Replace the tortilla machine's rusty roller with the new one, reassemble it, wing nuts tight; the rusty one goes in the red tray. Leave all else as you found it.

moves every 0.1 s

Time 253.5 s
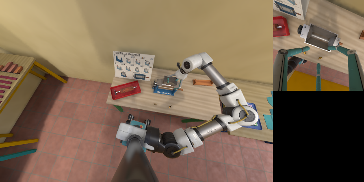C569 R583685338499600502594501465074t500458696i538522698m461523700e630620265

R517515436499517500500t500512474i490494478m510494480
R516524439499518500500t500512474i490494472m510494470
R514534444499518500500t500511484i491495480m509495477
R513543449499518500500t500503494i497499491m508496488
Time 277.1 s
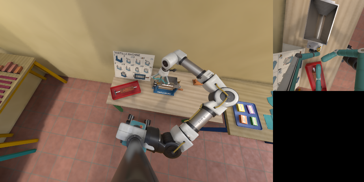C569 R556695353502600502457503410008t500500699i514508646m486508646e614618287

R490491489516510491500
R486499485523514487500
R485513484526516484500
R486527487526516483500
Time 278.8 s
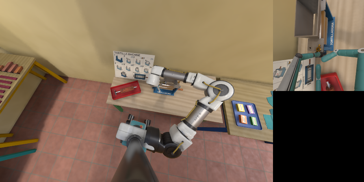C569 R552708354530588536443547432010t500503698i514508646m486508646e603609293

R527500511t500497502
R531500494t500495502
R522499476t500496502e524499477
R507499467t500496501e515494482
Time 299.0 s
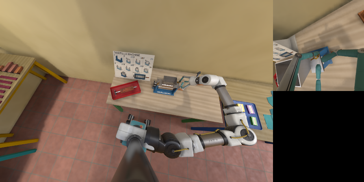C569 R612709358476588541544547424010t500498701i514508646m486508646e643642240

R500499493t500507497
R500500490
R499500487t500507498
R497500486
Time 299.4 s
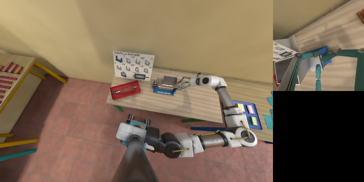C569 R612709356476588541544547424009t500498700i514508646m486508646e643642238

R494499485
R491499486t500508497
R488499487t500509496
R485499489t500510496
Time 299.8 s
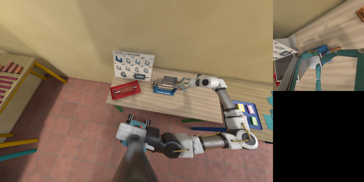C569 R611709353477588541544548424010t500497701i514508646m486508646e643643235

R482499490t500511496
R480499492t500511496
hold
hold
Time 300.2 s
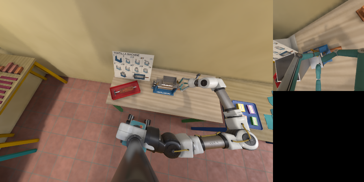C569 R608709353477588542543548423008t500500700i514508646m486508646e641643234

R483500491t500509496
hold
hold
hold
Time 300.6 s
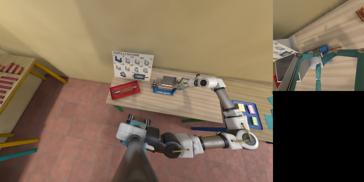C569 R607709353478588542543548423009t500501699i514508646m486508646e640643234

R491499491t500507497
R498499492
R502498495
R504497498t500507497
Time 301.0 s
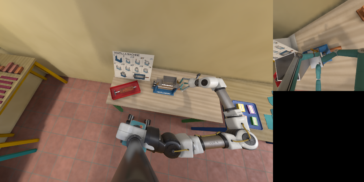C569 R609709353477588541544547423011t500504698i514508646m486508646e641643235

R503492500t500505498
R502487501t500501500
R501485501t500496502
R501485499t500494503e499494499
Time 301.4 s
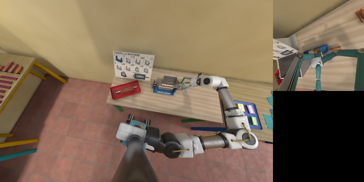C569 R611706353476588540544547423011t500505698i514508646m486508646e643643236

R500489499t500494502e500496498
hold
hold
hold
hold
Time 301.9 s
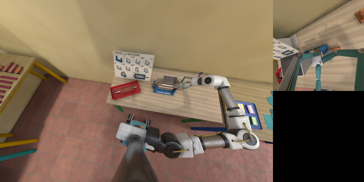C569 R612704353476588540544547424008t500500699i514508646m486508646e643641236

R498490495497502498500
R498480489493504497500
R498466480486508494500
R498455472481511492500
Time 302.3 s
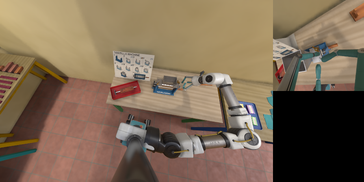C569 R612698349481592534542539418008t500500699i514508646m486508646e642639237

R498448468477513490500
R498445466476513489500e487461524
R499450468477512490500e486462523
R499457473480511491500
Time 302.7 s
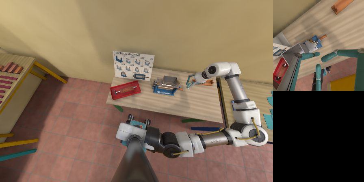C569 R613683338494599512532513406008t500500699i514508646m486508646e639627243

R499468479485508493500
R499478486489506495500
R499487492
hold
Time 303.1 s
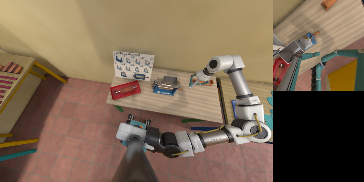C569 R614676333500600500526500403008t500500699i514508646m486508646e636621248

hold
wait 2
Rt500495502i502501505m499501505
Rt500472507i513507528m487508528
Rt500438508i539522549m462523549
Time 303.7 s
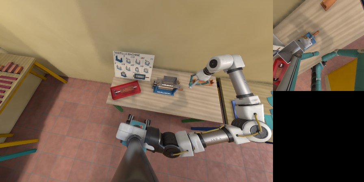C569 R614676333500600500526500403019t500491702i517510656m483510656e636620248

Rt500427501i556532545m444532545
Rt500435493i547528524m453527524
hold
Rt500484495i513508499m487508499
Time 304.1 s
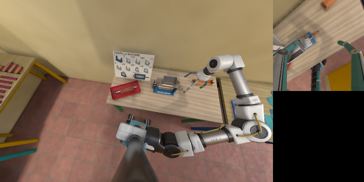C569 R614676333500600500526500403166t500407701i576544701m424544701e636620248

hold
hold
hold
hold
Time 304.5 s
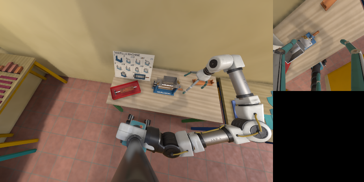C569 R614676333500600500526500403175t500403699i583548699m417548700e636620248

hold
hold
hold
hold
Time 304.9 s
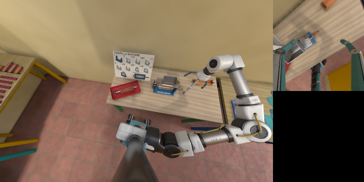C569 R614676333500600500526500403175t500403699i583548699m417548700e636620248

hold
